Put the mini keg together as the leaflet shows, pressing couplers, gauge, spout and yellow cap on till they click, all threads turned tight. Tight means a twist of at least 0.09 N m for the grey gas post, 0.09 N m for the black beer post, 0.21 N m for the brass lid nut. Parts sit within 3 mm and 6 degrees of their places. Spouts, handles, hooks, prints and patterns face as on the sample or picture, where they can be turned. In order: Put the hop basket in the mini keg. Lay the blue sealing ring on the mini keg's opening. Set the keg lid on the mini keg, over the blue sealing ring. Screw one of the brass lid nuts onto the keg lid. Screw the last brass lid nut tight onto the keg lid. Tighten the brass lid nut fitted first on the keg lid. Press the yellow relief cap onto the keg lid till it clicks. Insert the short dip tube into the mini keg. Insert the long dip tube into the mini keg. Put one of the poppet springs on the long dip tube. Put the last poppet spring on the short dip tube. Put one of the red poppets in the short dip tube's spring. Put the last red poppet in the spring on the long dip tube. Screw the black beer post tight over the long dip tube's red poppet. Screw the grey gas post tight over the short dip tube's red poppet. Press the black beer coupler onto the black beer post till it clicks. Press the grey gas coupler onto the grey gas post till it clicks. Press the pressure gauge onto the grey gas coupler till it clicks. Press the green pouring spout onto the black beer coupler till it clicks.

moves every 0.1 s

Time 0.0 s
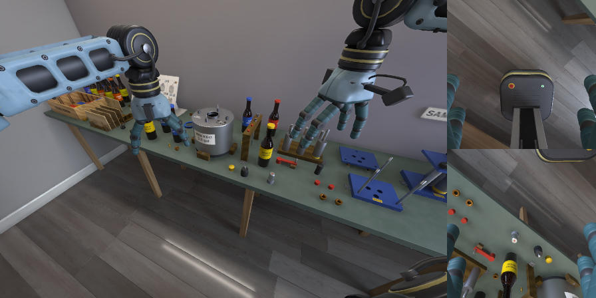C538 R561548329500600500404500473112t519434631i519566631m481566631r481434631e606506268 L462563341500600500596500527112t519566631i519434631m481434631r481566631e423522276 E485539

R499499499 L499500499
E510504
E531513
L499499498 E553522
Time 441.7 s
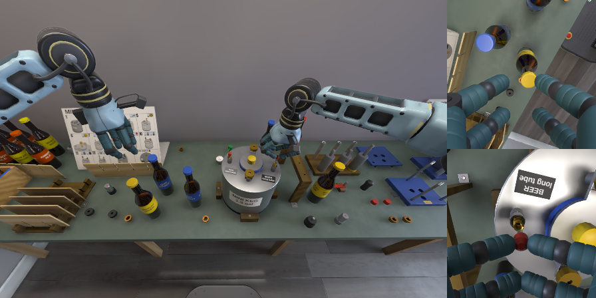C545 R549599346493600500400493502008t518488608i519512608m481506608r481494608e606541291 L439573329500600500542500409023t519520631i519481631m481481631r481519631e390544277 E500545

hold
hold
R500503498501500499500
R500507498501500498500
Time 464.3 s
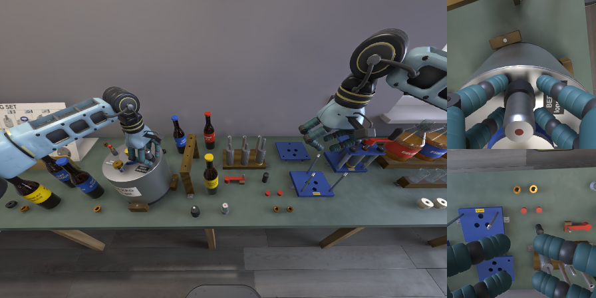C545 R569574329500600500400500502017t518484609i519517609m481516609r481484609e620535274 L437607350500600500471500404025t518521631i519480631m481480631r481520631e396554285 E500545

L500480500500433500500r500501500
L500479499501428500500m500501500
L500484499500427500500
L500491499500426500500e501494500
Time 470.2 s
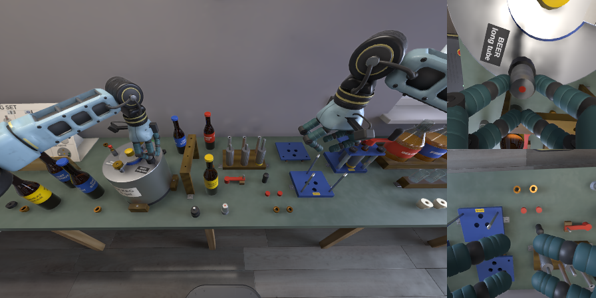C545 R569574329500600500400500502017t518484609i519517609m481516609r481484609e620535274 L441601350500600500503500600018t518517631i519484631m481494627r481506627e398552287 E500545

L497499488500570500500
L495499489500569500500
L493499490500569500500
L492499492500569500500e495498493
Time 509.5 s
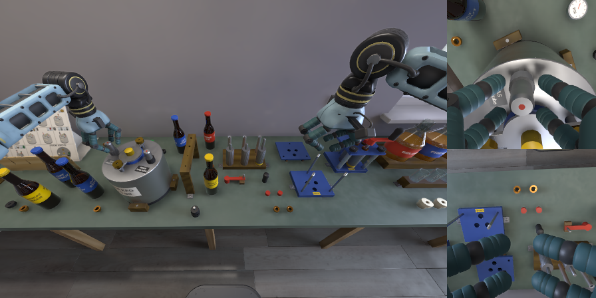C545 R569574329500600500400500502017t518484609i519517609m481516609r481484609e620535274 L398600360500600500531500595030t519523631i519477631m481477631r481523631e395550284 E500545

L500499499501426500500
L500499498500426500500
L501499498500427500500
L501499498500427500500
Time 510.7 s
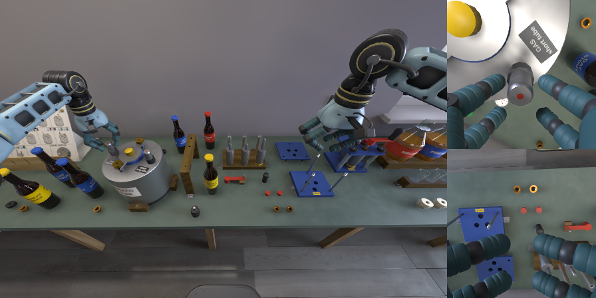C545 R569574329500600500400500502017t518484609i519517609m481516609r481484609e620536274 L395600363500600500425500433030t519523631i519477631m481477631r481523631e397550286 E500545

L491499497501438500500
L494499496500459500500
L498499497500480500500
hold
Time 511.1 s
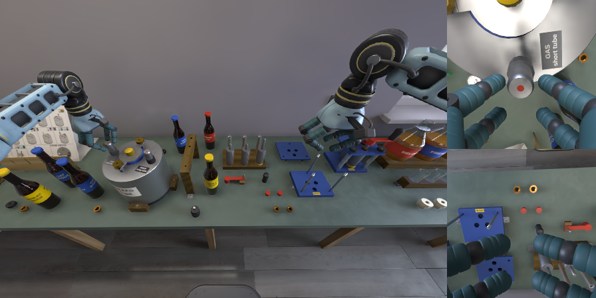C545 R569574329500600500400500502017t518484609i519517609m481516609r481484609e620536274 L394600362500600500463500407030t519523631i519477631m481477631r481523631e396550285 E500545

hold
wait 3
L500500499t500494500i500506500m500506500r500494500
Li500511500m500511500r500489500
Lt500494500i500505500m500505500r500495500
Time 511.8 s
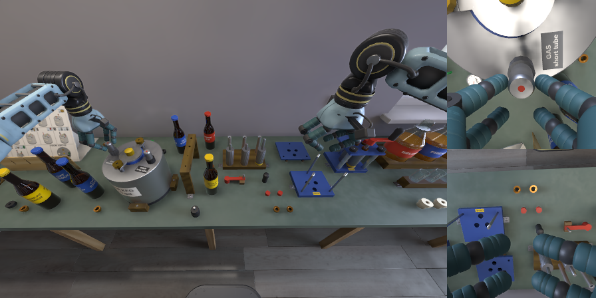C545 R569574329500600500400500502017t518484609i519517609m481516609r481484609e620536274 L394600362500600500464500407022t519519632i519481631m481482631r481518631e396550285 E500545

Lt500499500i500500499m500506500r500495500
Lt500496499i500506498m500503499r500497499
Lt500492496i500513495m500509496r500491496
Lt500488495i500519493m500514493r500486493
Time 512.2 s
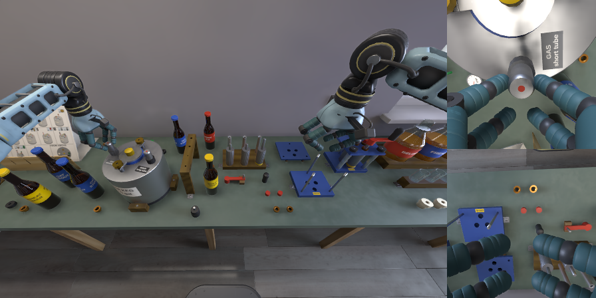C545 R569574329500600500400500502017t518484609i519517609m481516609r481484609e620536274 L394600362500600500464500407019t519517631i519482631m481488630r481512630e396550285 E500545

Lr500487494
Li500518493r500492497
L501499499500502500500m500506498r500494498
L501499500500509500500
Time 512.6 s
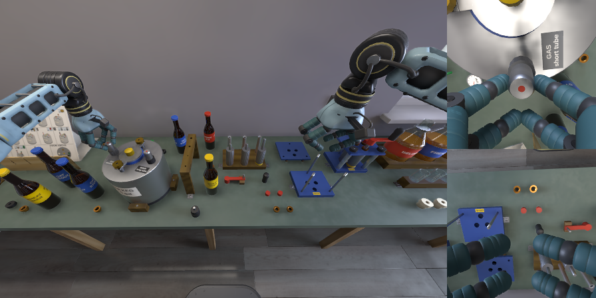C545 R569574329500600500400500502017t518484609i519517609m481516609r481484609e620536274 L394600362500600500463500407018t519517631i519483631m481494627r481506628e396550285 E500545

L503499502500527500500
L505499504500547500500
L508499505500561500500
L510499505500567500500
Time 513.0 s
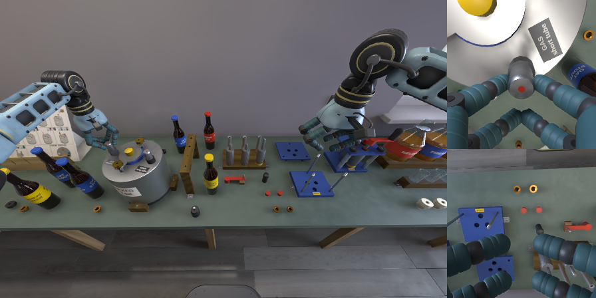C545 R569574329500600500400500502017t518484609i519517609m481516609r481484609e620535274 L395600364500600500427500432018t519517631i519483631m481494628r481506628e398550287 E500545

L511499503500569500500
L511499501500569500500
L512499499500570500500
L511499496500570500500
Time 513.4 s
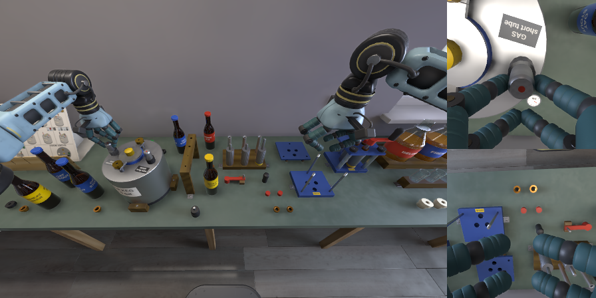C545 R569574329500600500400500502017t518484609i519517609m481516609r481484609e620536274 L398600365500600500400500507018t519517631i519483631m481494628r481506628e399550288 E500545

L511499494500569500500
L510499492500569500500
L508499491500569500500
L506499489500569500500
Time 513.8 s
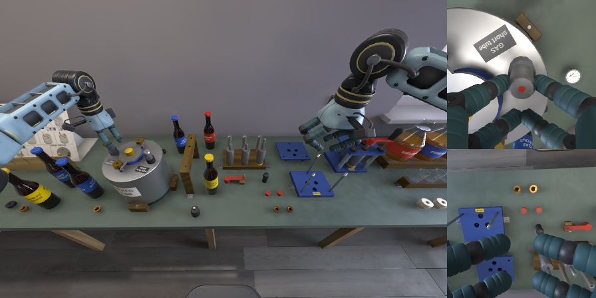C545 R569574329500600500400500502017t518484609i519517609m481516609r481484609e620536274 L402600363500600500437500578018t519517631i519483631m481494628r481506628e397551286 E500545

L504499488500569500500
L502499488500569500500e493498493
L500499488500569500500e493497493
L498499488500569500500
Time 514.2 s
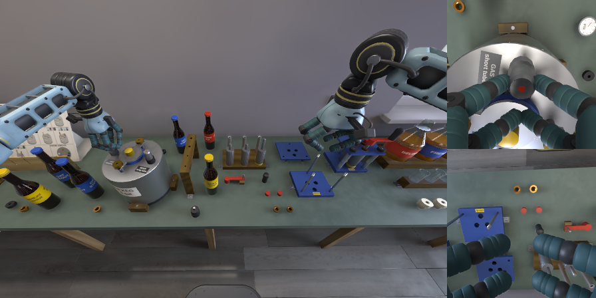C545 R569574329500600500400500502017t518484609i519517609m481516609r481484609e620536274 L402601360500600500513500599018t519517631i519483631m481494628r481506628e394551283 E500545

L496499489500569500500
L494499490500569500500
L492499492500569500500
L491499493500569500500
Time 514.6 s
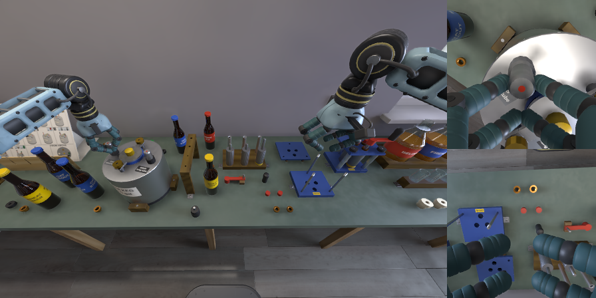C545 R569574329500600500400500502017t518484609i519517609m481516609r481484609e620536274 L401601357500600500581500558018t519517631i519483631m481494628r481506628e392551280 E500545

L490499495500569500500
L490499497500570500500
L490499500500570500500
L490499502500569500500
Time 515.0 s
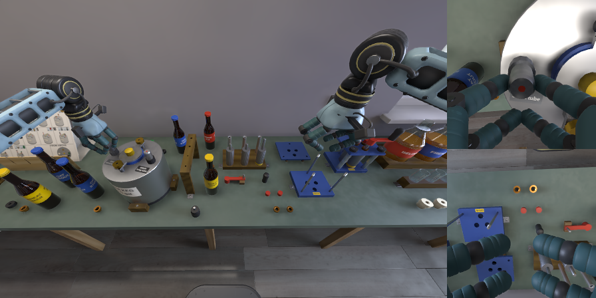C545 R569574329500600500400500502017t518484609i519517609m481516609r481484609e620536274 L398601356500600500600500491018t519517631i519483631m481494628r481506628e391551279 E500545

L491499504500569500500
L492499506500569500500
L494499507500570500500e509496511
L496499508500566500500t500492497i500514495m500505498r500495498
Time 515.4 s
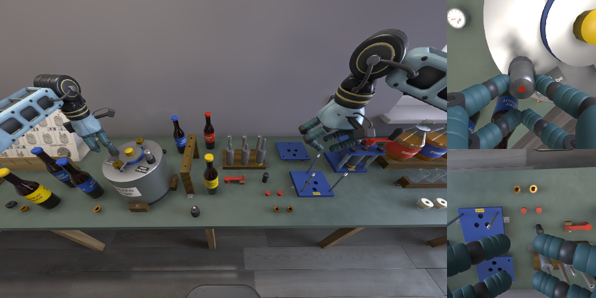C545 R569574329500600500400500502017t518484609i519517609m481516609r481484609e620536274 L394601358500600500553500415018t519517631i519483631m481494628r481506628e393551281 E500545

L498499505500545501500t500497499i500505498m500502499r500498499
L500499501501520501500t500501500i500499500m500499500r500501500
L501499498501498500500t500503500i500497500m500497500r500503500
L501499496500482500500t500505500i500495500m500495500r500505500
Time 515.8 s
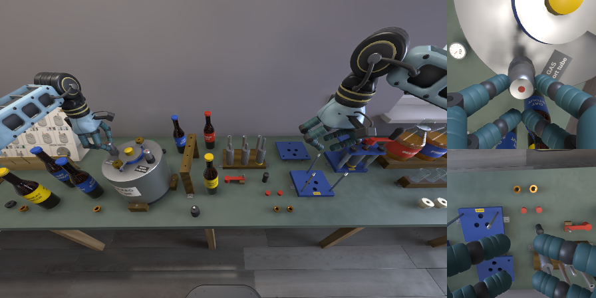C545 R569573329500600500400500502017t518484609i519517609m481516609r481484609e620535274 L393600359500600500519500402021t519518631i519481631m481493628r481507628e393550282 E500545

L503499493500463500500t500506500i500495500m500489502r500511502
L505499491500445500500t500502500i500497500m500488502r500511502
L507499490500433500500i500499500m500490502r500509502
L509499491500428500500r500506501
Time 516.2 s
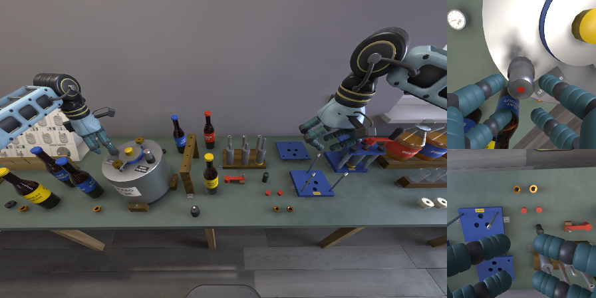C545 R569573329500600500400500502017t518484609i519517609m481516609r481484609e620535274 L395600357500600500568500427030t519523631i519477631m481481630r481518630e392550280 E500545

L510499493500426500500r500504501
L511499496500426500500m500498501
L512500498500426500500
L512500501500426500500e504498505
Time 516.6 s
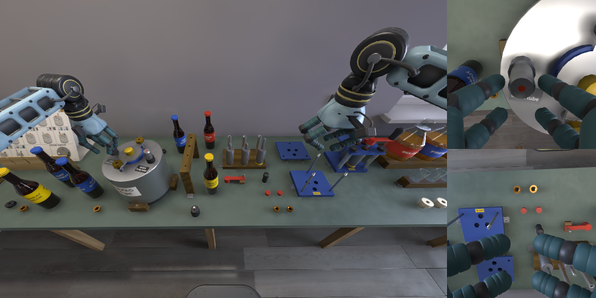C545 R569573330500600500400500502017t518484609i519517609m481516609r481484609e620535274 L398600356500600500600500505030t519523631i519477631m481478631r481522631e391551280 E500545

L511500503501426500500
L510499505501426500500
L508499507500427500500
L506499508500426500500
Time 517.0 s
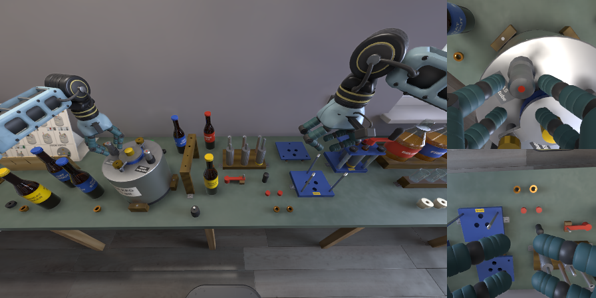C545 R569574330500600500400500502017t518484609i519517609m481516609r481484609e620535274 L402600358500600500561500580030t519523631i519477631m481478631r481522631e393551281 E500545

L504499509500426500500
L502499510500426500500
L500499510500427500500
L497499510500427500500
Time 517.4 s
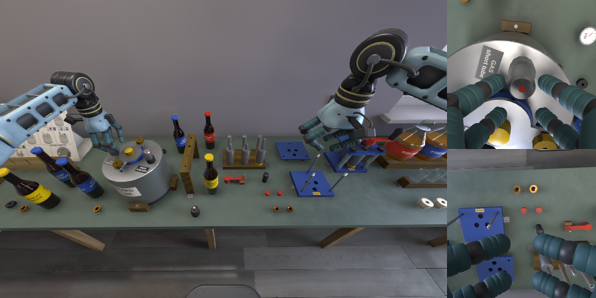C545 R569574329500600500400500502017t518484609i519517609m481516609r481484609e620535274 L402600361500600500478500598030t519523631i519477631m481478631r481522631e396551285 E500545

L495500508500426501500
L492500507500426501500e510497509
L491499505501426501500
L490499503501426500500
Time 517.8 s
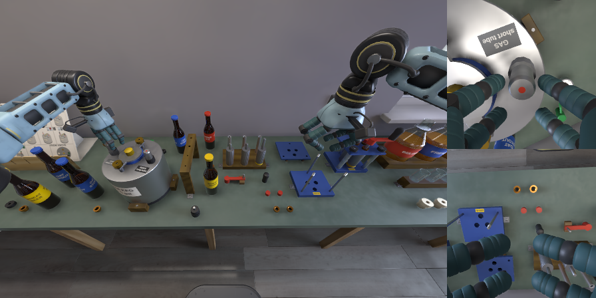C545 R569573329500600500400500502017t518484609i519517609m481516609r481484609e620535274 L400600364500600500411500546030t519523631i519477631m481478631r481522631e398550288 E500545

L490499501501427500500
L489499498500427500500
L489499496500427500500
L490499493500426500500
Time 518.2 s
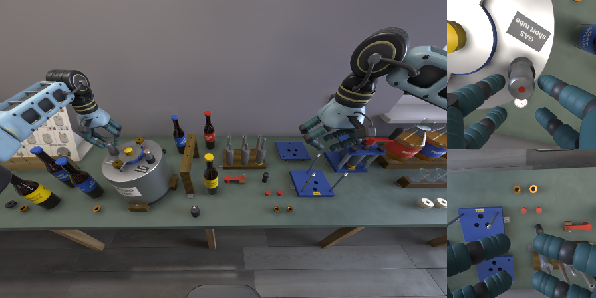C545 R569573329500600500400500502017t518484609i519517609m481516609r481484609e620535274 L396600365500600500407500462030t519523631i519477631m481478631r481522631e399550288 E500545

L492499491500426500500
L493499490500430500500
L496499492500448500500
L498499495500470500500
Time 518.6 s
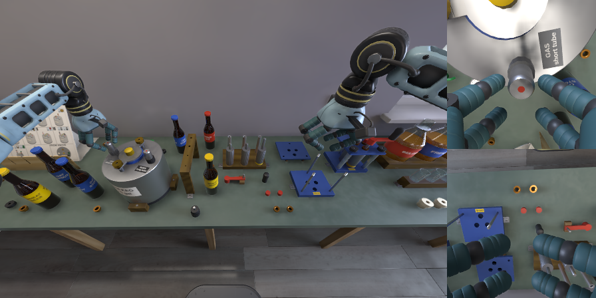C545 R569573329500600500400500502017t518484609i519517609m481516609r481484609e620535274 L394600362500600500462500407030t519523631i519477631m481478631r481522631e396550285 E500545

hold
L501500498500496500500
hold
hold
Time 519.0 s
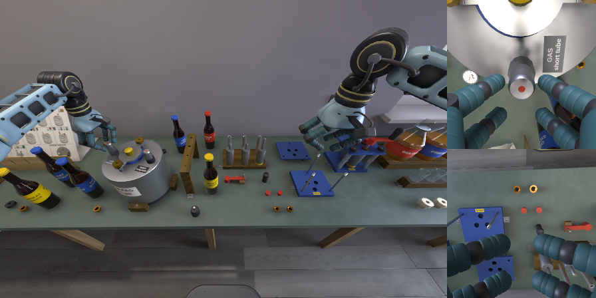C545 R569573329500600500400500502017t518484609i519517609m481516609r481484609e620535274 L393600362500600500473500404030t519523631i519477631m481478631r481522631e396550285 E500545

hold
L500499499t500495500i500506500m500506500r500495500
Lt500498500i500503499m500502499r500499500
Lt500496499i500508498m500508498r500493498
Lt500496500i500505500m500505500r500496500
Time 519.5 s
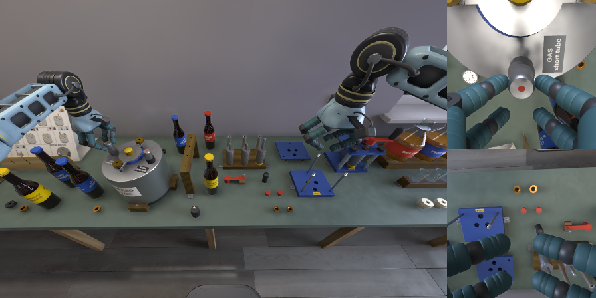C545 R569573329500600500400500502017t518484609i519517609m481516609r481484609e620535274 L393600362500600500473500404023t519519631i519481631m481481630r481519630e396550285 E500545

Li500499501
Lt500502500m500503501r500498501
Lt500502500i500499500m500503501r500497501
Lt500499500i500502499m500501500r500498500
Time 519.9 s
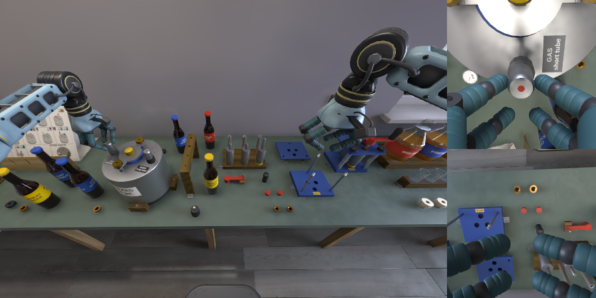C545 R569573329500600500400500502017t518484609i519517609m481516609r481484609e620535274 L393600362500600500473500404024t519520631i519480632m481486631r481515631e396550285 E500545

Lt500494499i500509498m500505498r500495498
Lt500490497i500514495m500511495r500490495
Lt500488496i500517493m500514493r500486494
L501499499500503500500m500511495r500490496
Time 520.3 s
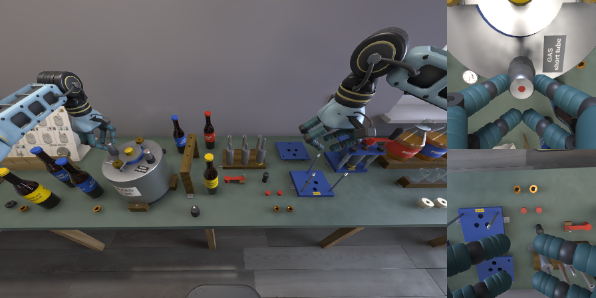C545 R569573329500600500400500502017t518484609i519517609m481516609r481484609e620535274 L393600362500600500473500404018t519517631i519483631m481494628r481507628e396550285 E500545

L501499500500509500500t500489496i500517493r500493497
L503499503500528500500
L505499505500548500500i500517494
L507499506500562500500
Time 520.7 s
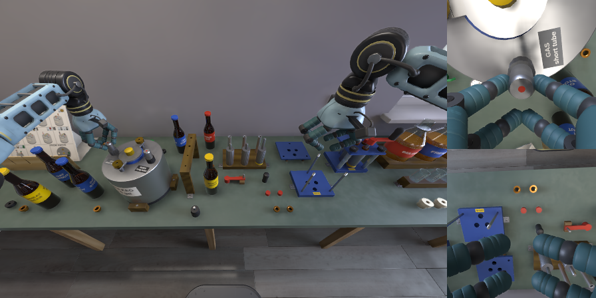C545 R569573329500600500400500502017t518484609i519517609m481516609r481484609e620535274 L394600363500600500448500415018t519517631i519483631m481495628r481507628e397551286 E500545

L509499506500568500500
L510499504500570500500
L511499502500571500500e505498503
L512499500500571500500e503497501
